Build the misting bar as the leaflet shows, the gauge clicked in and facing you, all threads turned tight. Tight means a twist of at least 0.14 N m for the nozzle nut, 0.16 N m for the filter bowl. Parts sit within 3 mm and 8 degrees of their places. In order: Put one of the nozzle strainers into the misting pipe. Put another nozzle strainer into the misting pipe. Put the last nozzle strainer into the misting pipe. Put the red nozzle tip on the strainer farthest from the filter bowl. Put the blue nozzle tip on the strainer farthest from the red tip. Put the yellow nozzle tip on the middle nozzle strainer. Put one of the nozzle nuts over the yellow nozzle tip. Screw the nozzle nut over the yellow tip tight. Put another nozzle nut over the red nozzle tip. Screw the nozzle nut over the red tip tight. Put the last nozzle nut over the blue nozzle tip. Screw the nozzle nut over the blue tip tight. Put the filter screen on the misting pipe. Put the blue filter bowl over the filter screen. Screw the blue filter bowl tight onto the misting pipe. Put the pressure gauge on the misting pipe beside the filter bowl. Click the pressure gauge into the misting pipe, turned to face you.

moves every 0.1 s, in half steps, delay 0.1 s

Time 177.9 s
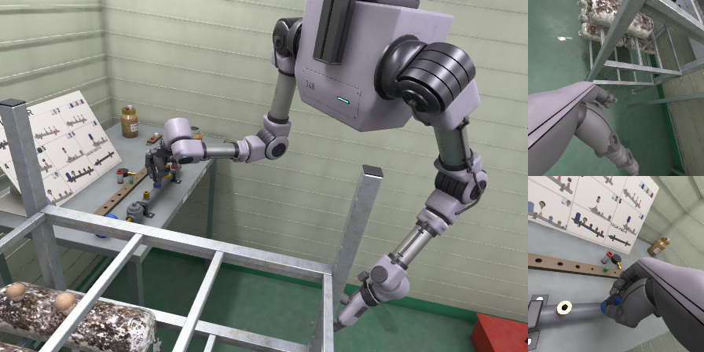C529 R429647495499600499427500568018t515531624i522563625m505565625r488543556l472540551e523610510 L570697420432544558522436574096t515512623i526395624m505394625r484394622l460398603e637586429

R501500503
hold
R500500500
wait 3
Rt502520493i499490497m500489496
Rt500504499i500498499m500498499
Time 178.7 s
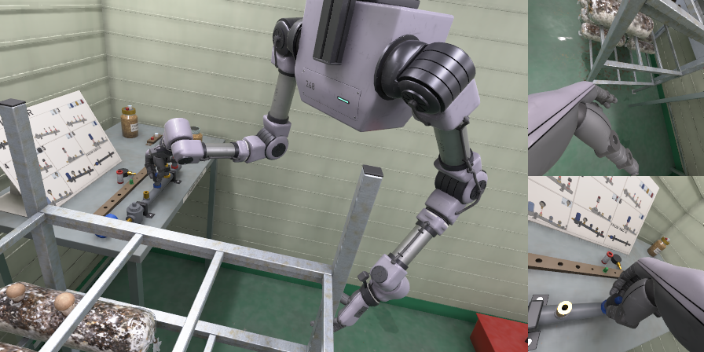C529 R429647495499600499427500568019t514531624i522563625m505566625r488543556l472540551e523610510 L570697420432544558522436574096t515512623i526395624m505394625r484394622l460398603e637586429

Rt500499500i500501500m500501500
hold
Ri500501500m500501500
Rt500500499
Rt500497500i500504500m500504500
Rt501491500i501509500m500508500r500498504l500499503
Rt501490501i501510501m500508500r500499505l500499504
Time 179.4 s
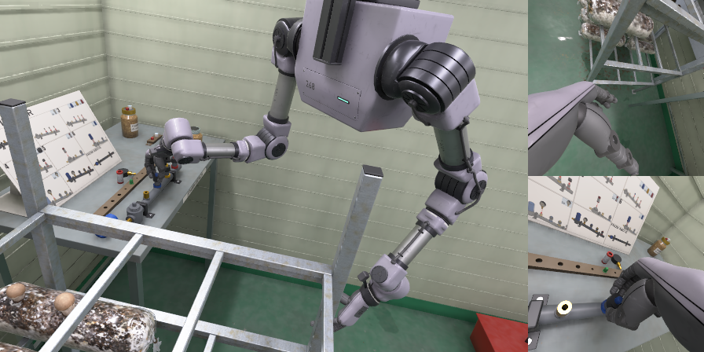C529 R429647495500600499426500568027t514527624i522567625m505570625r488543556l472540551e523610510 L570697420432544558522436574096t515512623i526395624m505394625r484394622l460398603e637586429

Rt501494501i500505501m500504500r500499505l500499504
Ri500501500m500499500r500499506l500499505
Rm500498500l500499504
R500500500500496500500r500499504l500499504
R503500503501486498500
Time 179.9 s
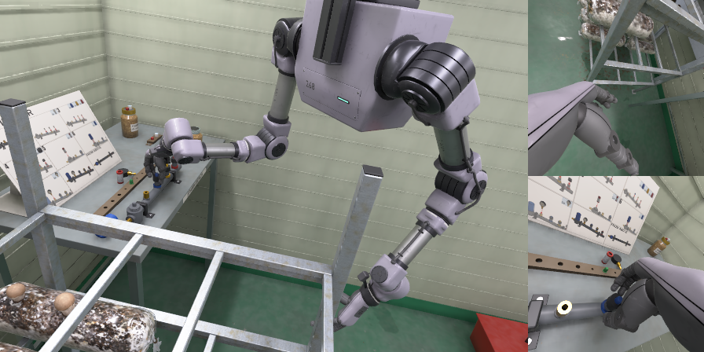C529 R429647495500600499426500568040t515519625i523574625m505574625r489541564l473538558e523610510 L570697420432544558522436574096t515512623i526395624m505394625r484394622l460398603e637586429

R504500506503476499500
R503500503500468500500
R500500500500462500500
R498498499500462500500
R498500499500462500500
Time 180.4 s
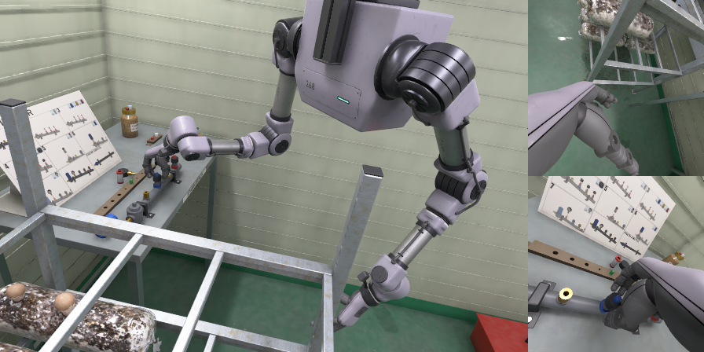C529 R429647495500600500411500546040t515519625i523574625m505574625r489540565l473538560e526609516 L570697420432544558522436574096t515512623i526395624m505394625r484394622l460398603e637586429

R501500498497462501500
R502500501498462499500
R500500500500464500500
R498500499500464500500
R500500500500462500500
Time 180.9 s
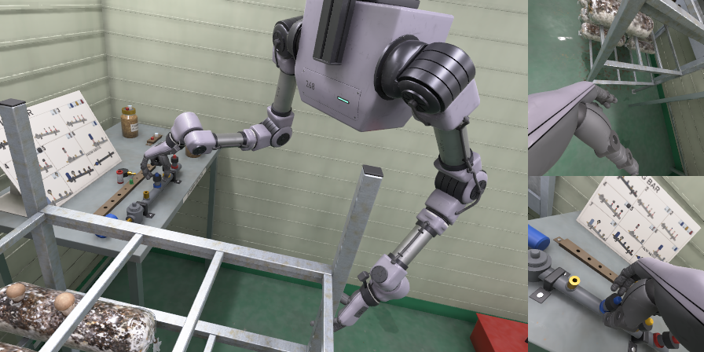C529 R429647495500600500401500514040t515519625i523574625m505574625r489540565l473538560e527605528 L570697420432544558522436574096t515512623i526395624m505394625r484394622l460398603e637586429

R500500500500462500500
R500500500498462499500
R500500500498466499500
R500500500500470500500
R501500498500476500500
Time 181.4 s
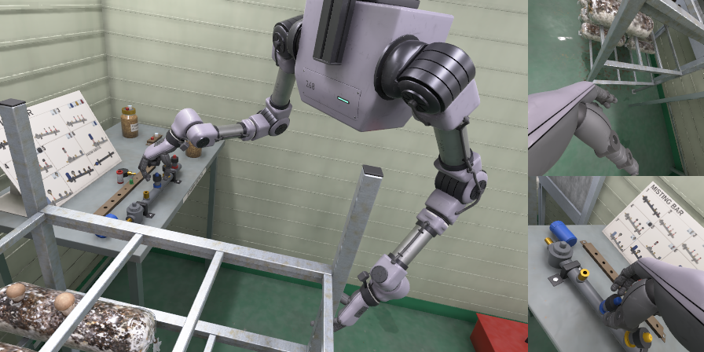C529 R429647495500600500402500481040t515519625i523574625m505574625r489540565l473538560e524600540 L570697420432544558522436574096t515512623i526395624m505394625r484394622l460398603e637586429

hold
hold
hold
hold
hold
R497502501501500498500
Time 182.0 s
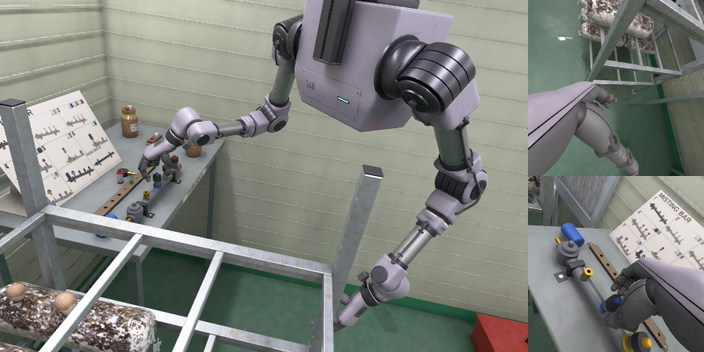C529 R429647495500600500404500474040t515519625i523574625m505574625r489540565l473538560e523598543 L570697420432544558522436574096t515512623i526395624m505394625r484394622l460398603e637586429

R493506501503500486500
R489510500507500473500
R487510499509500463500
R490510498510498465500
R492506492507498477500
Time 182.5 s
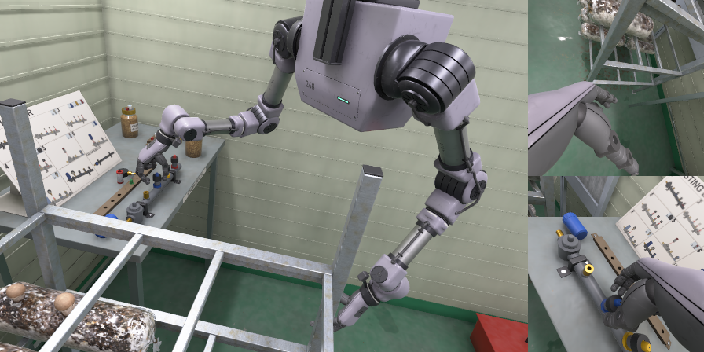C529 R428649495520598505406521474040t515519625i523574625m505574625r489540565l473538560e515599539 L570697420432544558521436574096t515512623i526395624m505394625r484394622l460398603e637586429

R495502485
R494500482
R489500485
R481498483t500502499
R476498486t500504499
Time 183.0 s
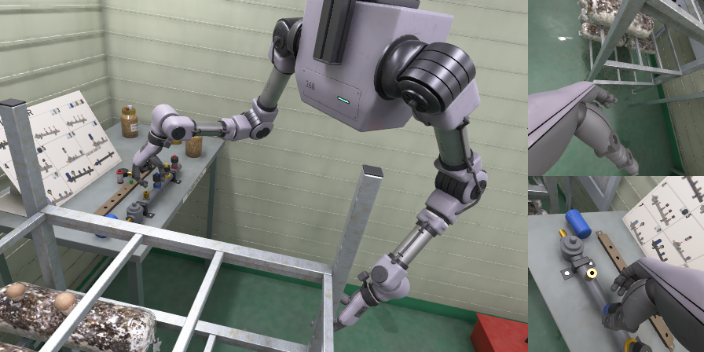C529 R426649492527596508408528474043t515516625i523574625m505574625r489540565l473538560e509602532 L571697420432544558521436574096t515512623i526395624m505394625r484394622l460398603e637586429

R471498492t499506499
R466498503t499508499
R469496517t497510499
R475496529t495512499
R485496537t492515498
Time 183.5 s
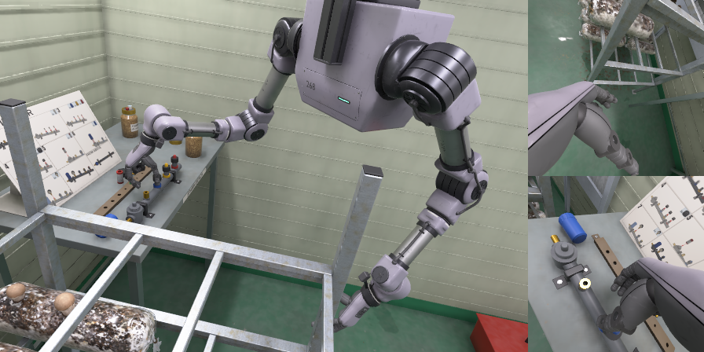C529 R421650491527596507408528475048t524511625i523574625m505574625r489540565l473538560e505602528 L571697420432544558521436574096t515512623i526395624m505394625r484394622l460398603e637586429

R494496541t490517498
R505496541t486518498
R513496536t481518498
R519498527t478514498
R520500519t476510498
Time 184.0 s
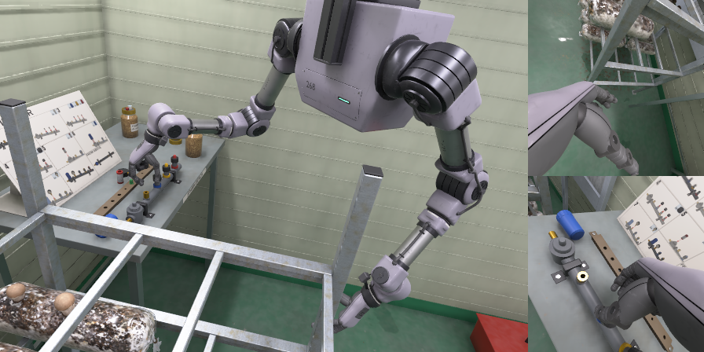C529 R424649494527596506407527476034t532525623i523574625m505574625r489540565l473538560e506600534 L571697419432545558521436574096t515512623i526395624m505394625r484394622l460398603e637586429

R517502505t477503499
R512504498t479497500
R500504494t481492501
R490504492t482490501
R478504495t484488501
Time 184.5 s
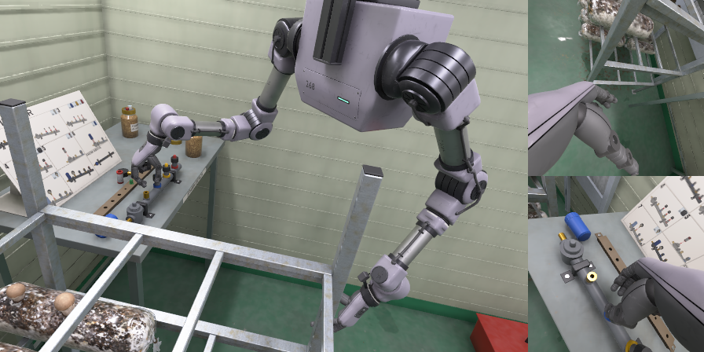C529 R426649491527596507407528475028t517531623i523574625m505574625r489540565l473538560e509602531 L570697420432544558522436574096t515512623i526395624m505394625r484394622l460398603e637586429

R471502503t486489500
R468500515t488492499
R471498527
R478496538t488501498
R485496548t486504498
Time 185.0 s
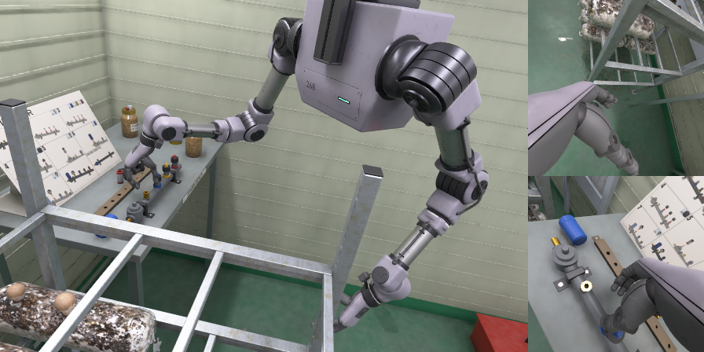C529 R421650490527596506407528475046t518513625i523574625m505574625r489540565l473538560e504603527 L571697419432545558521436574096t515512623i526395624m505394625r484394622l460398603e637586429

R496496550t482507498
R507496551t482507498
R518498544t479506499
R524500536
R525502523t476497500
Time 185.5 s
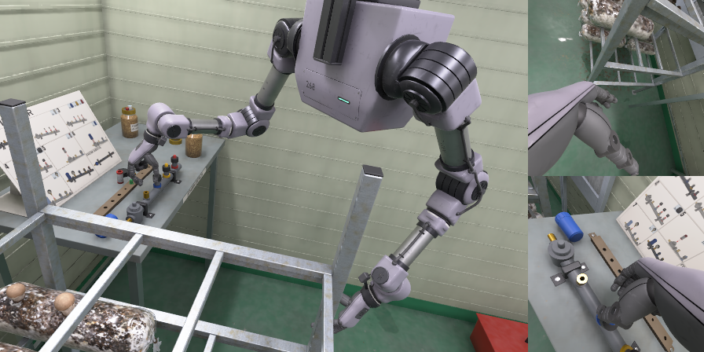C529 R423649493527596505407527476033t529526623i523574625m505574625r489540565l473538560e506600534 L570697419432545558521436574096t515512623i526395624m505394625r484394622l460398603e637586429

R524504514t476490500
R524506516t477484501
R525504523502492501500t479480501
R515494515493476517500t485491499
R510488502485458531500t503500500
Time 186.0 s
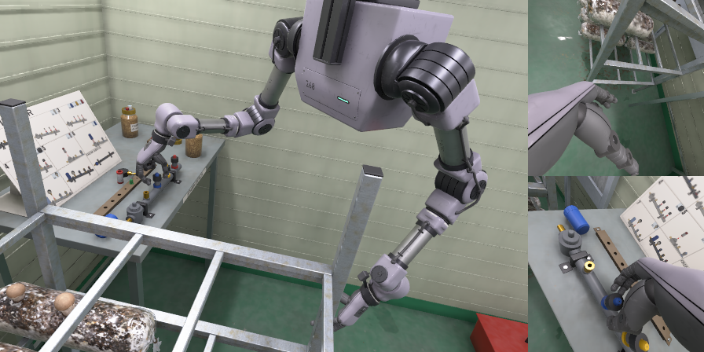C529 R429649496525597507407526473043t506516624i523574625m505574625r489540565l473538560e511600537 L570697421432544559522436574096t515512623i526395624m505394625r484394622l460398603e637586429

R513488501484450534500t509504501
R510488502483456530500t511505501
R507492499488474519500
Rt503502500
hold
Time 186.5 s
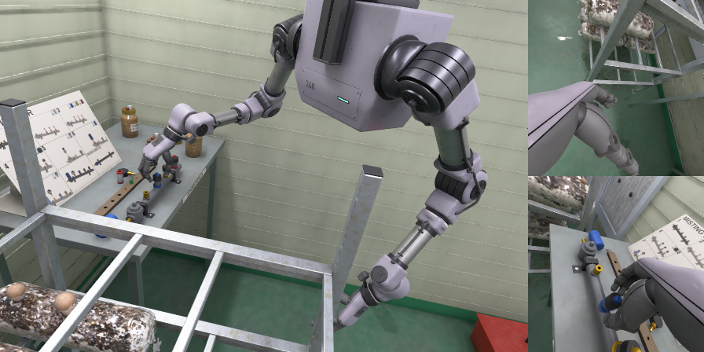C529 R430646496500600500418500442040t514519624i523574625m505574625r489540565l473538560e517589555 L570697421432544558522436574096t515512623i526395624m505394625r484394622l460398603e637586429

R500500500500500500500
Rt500502500i500499500m500498500
Rt500505500i500496500m500495500
Rm500495500
Rt500504500i500496500m500495500
Rt500504500i500496500m500495500
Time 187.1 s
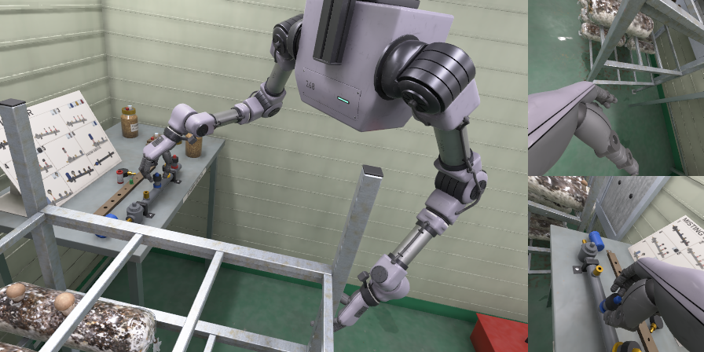C529 R430646496500600500419500442033t515523624i523571625m505570625r489540565l473538560e517589555 L570697420432544558522436574096t515512623i526395624m505394625r484394622l460398603e637586429

Rt500504500i500496500m500495500
Rt500504500i500496500m500495500
Rt500504500i500496500m500500499
Rt500499500i500496500m500501499
R500502500t500501500i500499500m500497499
Rt501514496i500494498m500490497r500500499l500500499
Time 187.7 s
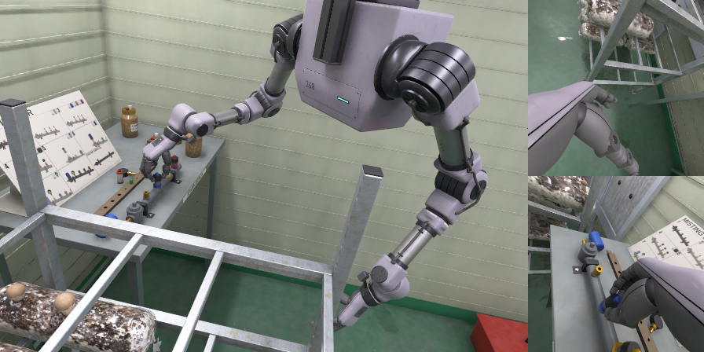C529 R430646495500600500419500442024t515527625i522565626m505567625r489540565l473538560e517589555 L570697420432544558522436574096t515512623i526395624m505394625r484394622l460398603e637586429

Rt502526491i499489496m500486495r500500497l500500497
R502500501500502500500t503526491i499488496m500487495
R499500502500512500500t502525491m500487495r500500497
R499500502500522500500m500486495r500500497l500500498
R499500502500526500500t502526490i499488496m500485494l500500498
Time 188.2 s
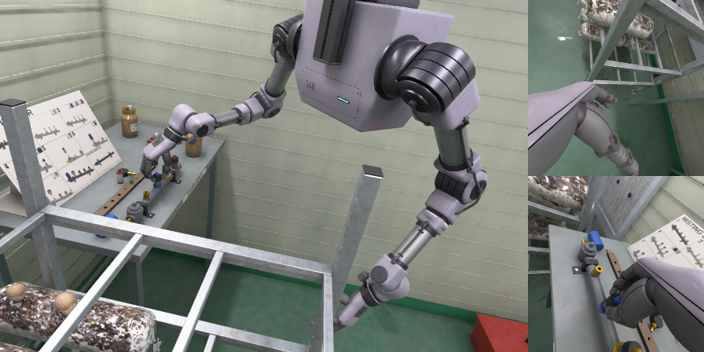C529 R430647495500600500417500445020t515530624i522563625m505565625r489540562l473538557e518590554 L570697420432544558521436574096t515512623i526395624m505394625r484394622l460398603e637586429

R499500502500528500500t502524491i499489496m500486494r500500497l500500498
R499500502502530501500r500501497l500500498
R499500502502530501500t503527490i499487496m500484494l500501498
R499500502500530500500t502525491i499488497m500485494r500501498l500501498
R499500502500528500500t503529489i499486496m500483493r500501498l500501498
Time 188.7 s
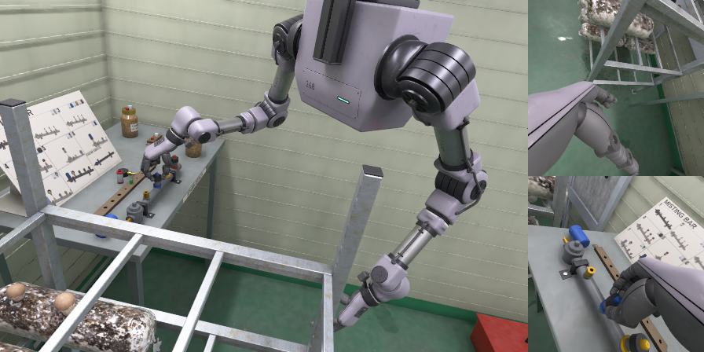C529 R430647495500600500405500468019t515530624i522563625m505565625r488541558l473538554e523596547 L570697420432544558521436574096t515512623i526395624m505394625r484394622l460398603e637586429

R499500502500528500500t503532486i499484494m500482491l500501498
R499500502503528499500t503534485m500481491r500501499
R499500502503530499500l500501499
R501500503500530500500
R500500504500528500500
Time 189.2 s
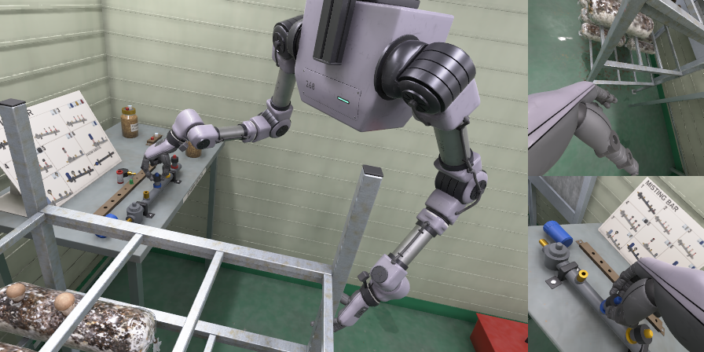C529 R430647495500600500400500493019t515530624i522563625m505564625r488543556l472539551e526601537 L570697420432544558521436574096t515512623i526395624m505394625r484394622l460398603e637586429

R500500504500528500500
R500500504503530499500
R500500504503528499500
R501500503501528498500
R500500504500530500500
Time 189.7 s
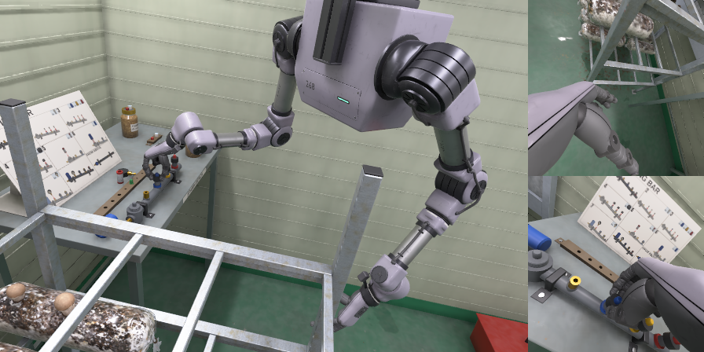C529 R429647495500600500402500519019t515530624i522563625m505564625r488543556l472540551e527605528 L570697420432544558521436574096t515512623i526395624m505394625r484394622l460398603e637586429

R500500504500530500500
R502500505503530499500
R502500505503528499500
R503500503501528498500
R502500505500528500500
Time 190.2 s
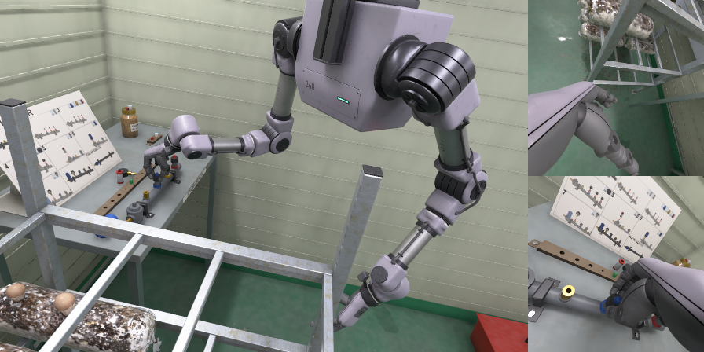C529 R429647495500600500410500544019t515530624i522563625m505564625r488543556l472540551e526608518 L570697420432544558521436574096t515512623i526395624m505394625r484394622l460398603e637586429

R502500505500530500500
R503500503501528498500
R503500503501526498500
R503500503503518499500
hold
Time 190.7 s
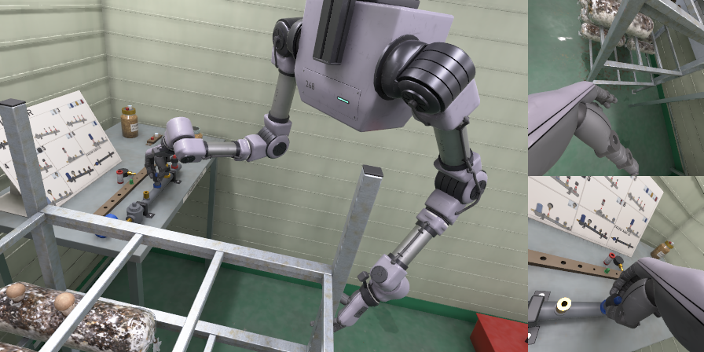C529 R429647495499600499424500565019t515530624i522563625m505564625r488543556l472540551e524609511 L570697420432544558522436574096t515512623i526395624m505394625r484394622l460398603e637586429

hold
R503500503500508500500
R502500501500514500500
R502502501500518500500
R501502503500520500500t505533485m500480490
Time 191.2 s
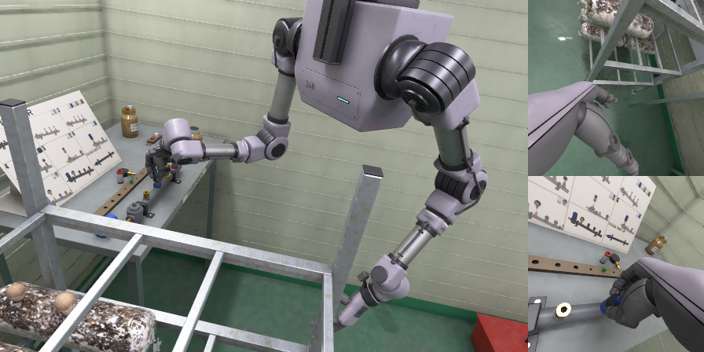C529 R429647495499600500430499571019t514530624i522563625m505565625r488543556l472540551e522610509 L570697420432544558522436574096t515512623i526395624m505394625r484394622l460398603e637586429

R501500503498518499500
R501500503499516497500
R503500503501514498500
R503500503501514498500
hold
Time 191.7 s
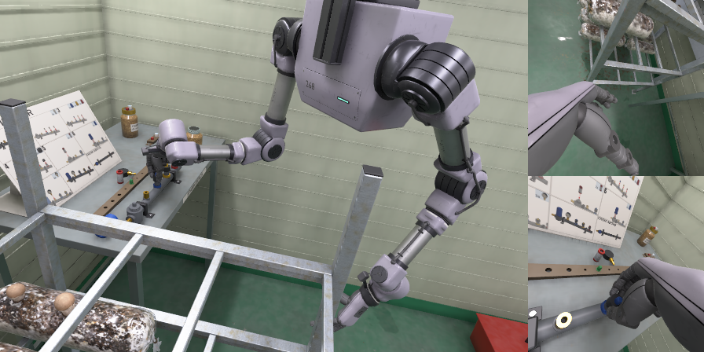C529 R429647495499600500441500581019t513530624i522562625m505565625r488543556l472540551e520610505 L570697420432544558522436574096t515512623i526395624m505394625r484394622l460398603e637586429

Rt507533485i499486495
hold
hold
R502500501500500500500
hold
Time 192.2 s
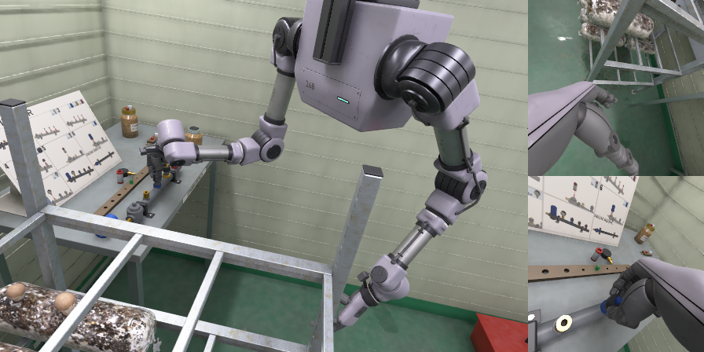C529 R429647495499600500444500583019t513530624i522562625m505565625r488543556l472540551e519610505 L570697420432544558522436574096t515512623i526395624m505394625r484394622l460398603e637586429

hold
hold
R500500500t508533485m500479489
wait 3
R502500501t504524491i499490497m500485493
R504500502t501507498i500497499m500495498
Rt500499500i500501500m500501500
hold
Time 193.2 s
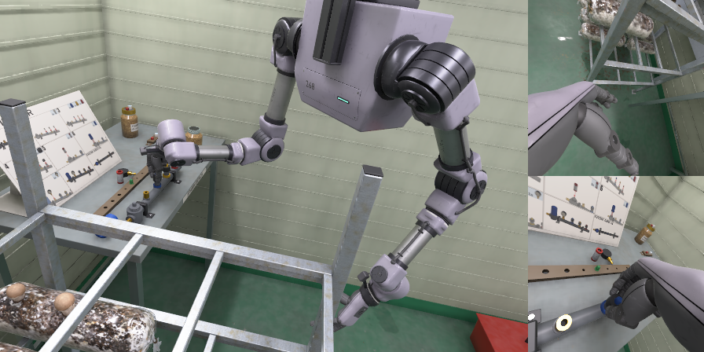C529 R429647495499600500444500583020t515529624i522563625m505565625r488543556l472540551e519610505 L570697420432544558522436574096t515512623i526395624m505394625r484394622l460398603e637586429

Rt500499500
Ri500500499m500500499
Rt500497500i500502500m500503500
R502498501t500493500i501507500m500507500r500499503l500499503
R500486500t500491500i501511500m500509500r500499505l501498505
R493474501500498500500t500494500i501508500m500505500r500499505l501498506
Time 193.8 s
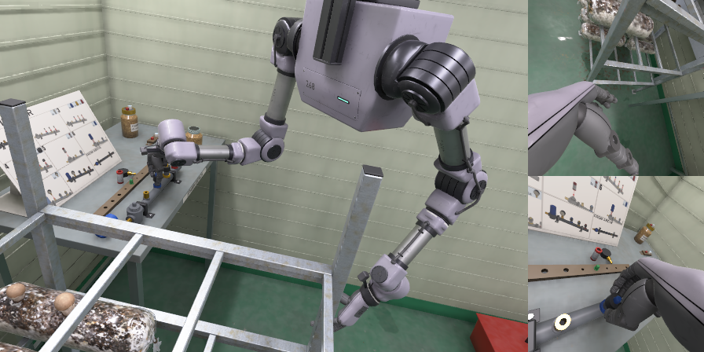C529 R429646495499600500444500583032t515523624i522569625m505571625r488542557l472539552e519610505 L570697420432544558522436574096t515512623i526395624m505394625r484394622l460398603e637586429

R475472509500490500500t500498500i500503500m500501500r500499506l500499505
R451480519500480500500r500499505
R424494531500468500500r500499504l500500502
R408508540500460500500
R397512544500456500500l500500501
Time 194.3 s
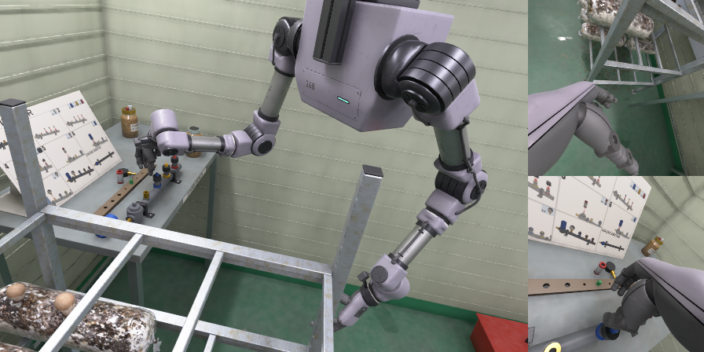C529 R417642500500600500431500572040t515520624i523574625m505574625r489540565l473538559e512608511 L570697420432544558522436574096t515512623i526395624m505394625r484394622l460398603e637586429

R397512544500456500500
R403512540500458500500
R419514534499464502500
R449522520499476502500
R476528510
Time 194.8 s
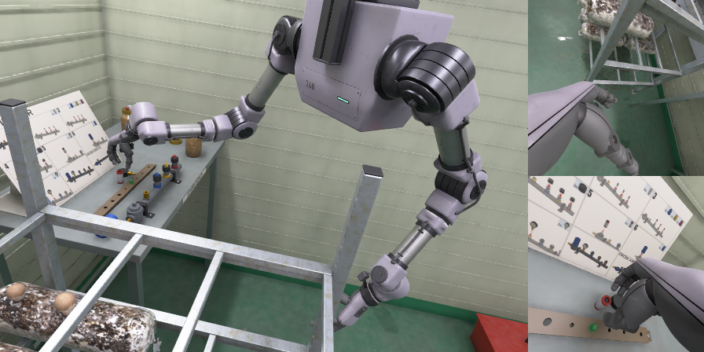C529 R394646510501600500410501544040t515520624i523574625m505574625r489540566l473538559e495600524 L570697420432544558522436574096t515512623i526395624m505394625r484394622l460398603e637586429

R496522500
hold
hold
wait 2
R500500500500498500500
hold
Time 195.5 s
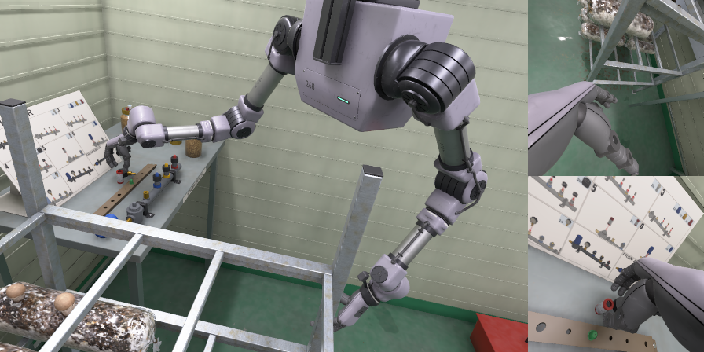C529 R392649510500600500409500542040t515520624i523574625m505574625r489540566l473538559e494600523 L570697420432544558521436574096t515512623i526395624m505394625r484394622l460398603e637586429

hold
R500484500
R504470500500498500500
R528464490500484500500
R557470478500466500500
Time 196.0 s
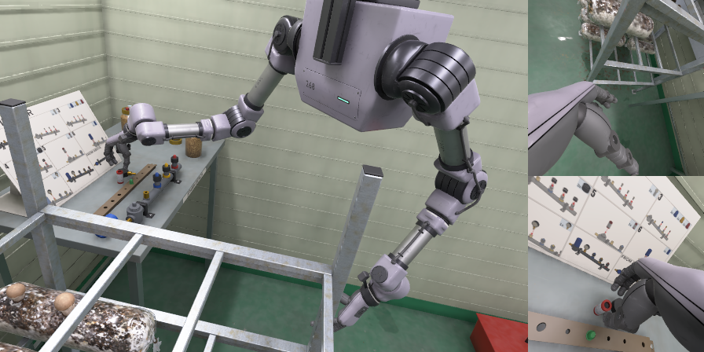C529 R392646510500600500409500541040t515520624i523574625m505574625r489540566l473538559e494600525 L570697420432544558522436574096t515512623i526395624m505394625r484394622l460398603e637586429

R585476468500450500500
R603482460500440500500
R612486455498434499500
R612488455499434497500
R596502462499442497500
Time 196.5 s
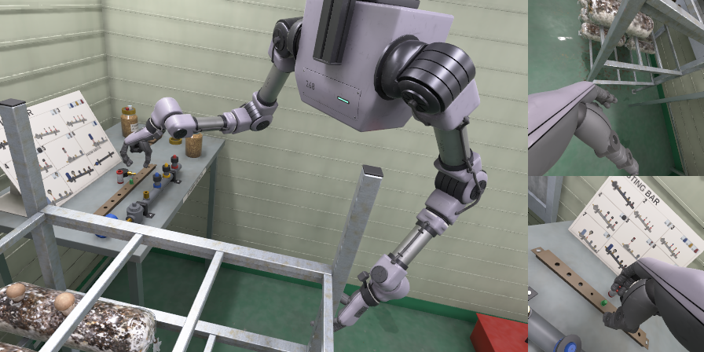C529 R414640502499600501400499498040t515520624i523574625m505574625r489540566l473538559e510597543 L570697420432544558522436574096t515512623i526395624m505394625r484394622l460398603e637586429

R578522469498452499500
R543536481498472499500
R516538492
R501524498
hold
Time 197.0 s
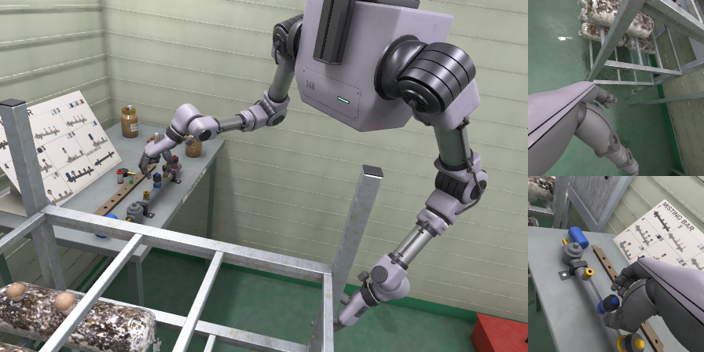C529 R430645495499600500406500465040t515520624i523574625m505574625r489540566l473538559e522595548 L570697420432544558521436574096t515512623i526395624m505394625r484394622l460398603e637586429

hold
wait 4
Rt500503500i500498500m500497500
Rt500504500i500497500m500495500
Rt500504500i500497500m500495500
Rt500504500i500497500m500495500
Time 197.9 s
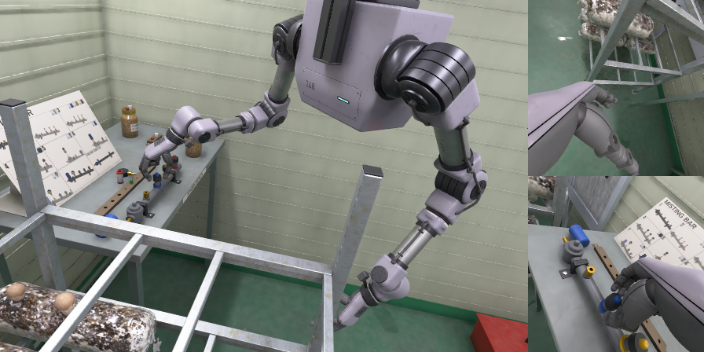C529 R430646496500600500406500465036t515522624i523573625m505571625r489540566l473538559e522595548 L570697420432544558522436574096t515512623i526395624m505394625r484394622l460398603e637586429

Rt500503500i500497500m500495500
Rt500503500i500497500m500495500
Rt500503500i500497500m500495500
Rt500503501i500497501m500500499
Rt500504500i500497500m500501499
